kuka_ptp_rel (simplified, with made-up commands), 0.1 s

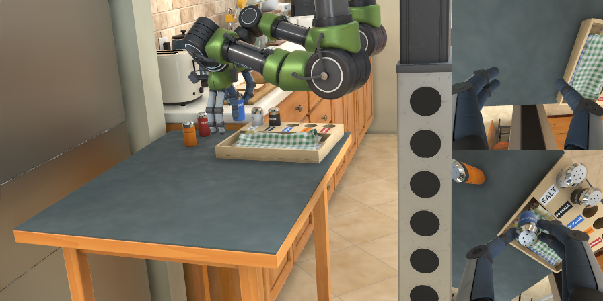R joints 14 -9 115 33 -83 125, 441 -250 147, 1 1 -100, -73 -68 -1, 30, tips 0 -24 145, 12 23 146, -12 22 146. L joints -16 -12 120 43 -93 111, 360 49 162, 0 -8 -100, -6 -99 8, 92, tips 0 55 146, 12 -53 147, -12 -54 147. Torso joints 807. Base. Camera -188 1393 525, 37 -88 -29, -93 -36 -9

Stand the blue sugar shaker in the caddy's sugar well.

R: PTP_REL {A1 2.43, A2 -1.47, A3 1.18, A4 0.89, A5 -1.72, A6 -2.44}
R: GRIP(14.8)
L: GRIP(92.0)
